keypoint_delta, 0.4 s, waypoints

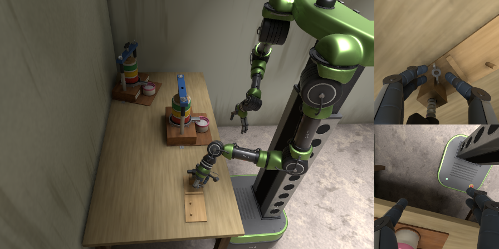R 381 1060 1167, 0 100 0, 46 0 -89, 115, tips 0 -67 145, 12 65 147, -12 65 147. L 131 1096 743, -4 100 4, -64 1 -77, 34, tips 0 25 146, 12 -25 147, -12 -26 147. Base. Camera 1135, 4 68 73, 100 -6 0

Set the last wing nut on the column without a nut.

R500500500498500504502500496t500500500i500500500m500500500 L501512500508501511490501490t500491498i500508499m500508499 B500500500
